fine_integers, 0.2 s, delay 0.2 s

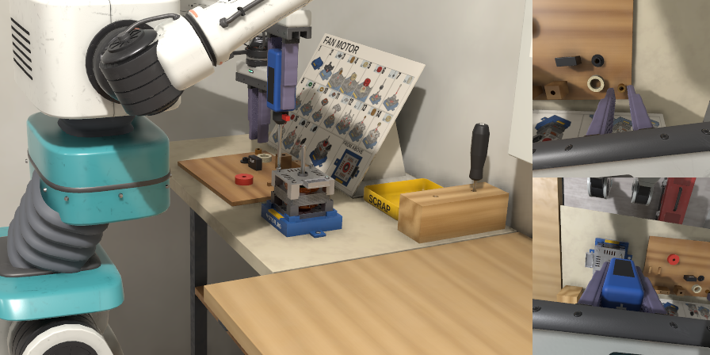R 388 42 229, 0 0 -100, 1 100 0, 42. L 512 408 54, 0 0 -100, -18 98 0, 23. Base. Camera -267 -1302 575, 40 86 -31, 91 -42 2
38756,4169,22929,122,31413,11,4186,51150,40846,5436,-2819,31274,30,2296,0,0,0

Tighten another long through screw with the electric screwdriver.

38749,4166,21920,104,31433,46,2779,51168,40866,5358,-2822,31281,28,2296,-9,5,3
